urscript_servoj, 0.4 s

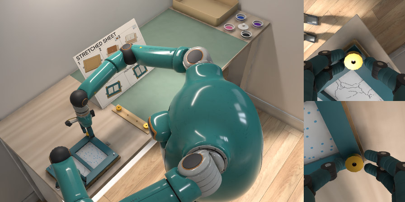R joints 76 41 -72 86 -102 83 -67, 490 -114 849, 0 0 -100, 60 -80 0, 30, tips 0 -24 145, 12 23 147, -12 23 146. L joints 69 45 -63 90 -107 88 69, 487 159 850, 1 1 -100, 98 21 1, 30, tips 0 24 146, 12 -23 147, -12 -23 147. Torso joints 486. Base. Camera 102 682 1990, 8 -66 -74, -100 -10 -2
servoj([1.3271, 0.7103, -1.2491, 1.5015, -1.7721, 1.4490, -1.1616]) # right
rq_move(194) # right
set_thumb([0.000, -0.024, 0.145]) # right
set_index([0.012, 0.023, 0.147]) # right
set_middle([-0.012, 0.023, 0.146]) # right
servoj([1.2003, 0.7822, -1.0953, 1.5690, -1.8618, 1.5397, 1.2004]) # left
rq_move(194) # left
set_thumb([0.000, 0.024, 0.146]) # left
set_index([0.012, -0.023, 0.147]) # left
set_middle([-0.012, -0.023, 0.147]) # left
set_torso([0.486])
set_base([0.000, 0.000, 0.0000])

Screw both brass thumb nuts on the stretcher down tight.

servoj([1.3597, 0.7229, -1.3025, 1.5026, -1.7352, 1.4089, -2.0661]) # right
rq_move(203) # right
set_thumb([0.000, -0.021, 0.145]) # right
set_index([0.012, 0.018, 0.146]) # right
set_middle([-0.012, 0.019, 0.146]) # right
servoj([1.1498, 0.7500, -1.0112, 1.5581, -1.9102, 1.6006, 2.0860]) # left
rq_move(205) # left
set_thumb([0.000, 0.020, 0.146]) # left
set_index([0.012, -0.019, 0.147]) # left
set_middle([-0.012, -0.018, 0.147]) # left
set_base([0.000, 0.000, 0.0001])
